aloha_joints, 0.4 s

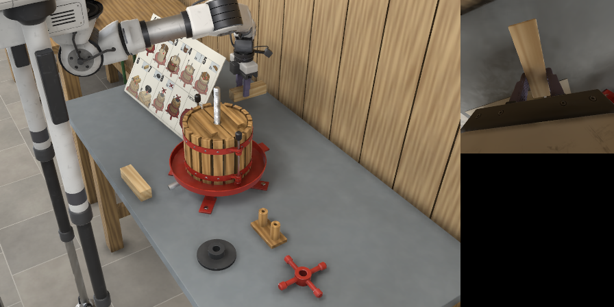R joints 23 102 -124 84 -71 59 55, 796 112 75, -1 0 -100, -6 -100 0, 35. Torso joints 684. Base. Camera -100 -1236 1048, 42 67 -61, 85 -53 0
[0.407, 1.776, -2.164, 1.464, -1.247, 1.027, 0.964, 0.32, 0.684, 0.000, 0.000, 0.000]

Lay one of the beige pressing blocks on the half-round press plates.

[0.407, 1.905, -2.054, 1.525, -1.165, 1.138, 0.984, 0.00, 0.685, 0.000, 0.000, 0.000]
